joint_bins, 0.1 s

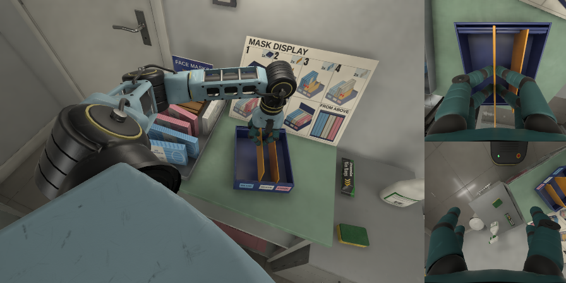R joints 133 41 -109 99 -58 96 144, 440 -165 406, 0 0 -100, 0 100 0, 112, tips 19 -66 131, 19 66 131, -19 66 131, -19 -66 131. L joints 44 53 -50 104 -115 96 -3, 460 265 113, 0 0 -100, 72 -69 0, 0, tips 19 5 129, 19 -7 130, -19 -7 130, -19 5 130. Torso joints 769. Base. Head 51 54. Camera 99 57 639, 36 45 -81, 78 -62 0

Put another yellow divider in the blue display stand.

128 128 128 128 128 128 128 255 128 128 128 128 128 128 128 128 128 128 128 128 125 127 126 125 125 123 127 1 128 128 128 128 128 128 128 128 128 128 128 128 128 128 128 128 128 128
